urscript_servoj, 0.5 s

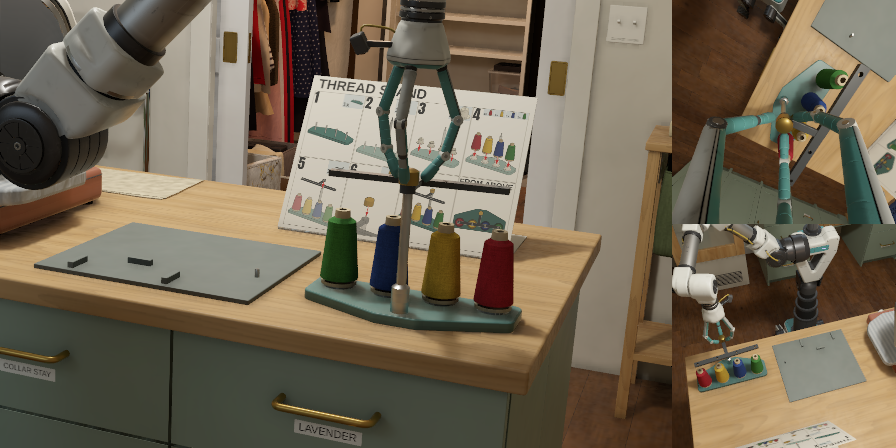R joints 8 139 -25 91 -39 77 162, 406 -538 1115, 0 1 -100, 100 -1 0, 31, tips 0 -22 199, 19 11 200, -19 12 200. Torso joints 296. Base. Camera -1027 -906 1414, 92 30 -25, 32 -94 6
servoj([0.1426, 2.4275, -0.4346, 1.5831, -0.6880, 1.3386, 2.8285])
rq_move(209)
set_thumb([0.000, -0.022, 0.199])
set_index([0.019, 0.011, 0.200])
set_middle([-0.019, 0.012, 0.200])
set_torso([0.296])
set_base([0.000, 0.000, 0.0000])

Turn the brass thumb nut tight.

servoj([0.1864, 2.3041, -0.3260, 1.5656, -0.8382, 1.4348, 2.2021])
rq_move(208)
set_middle([-0.020, 0.011, 0.199])
set_base([0.000, 0.000, -0.0001])
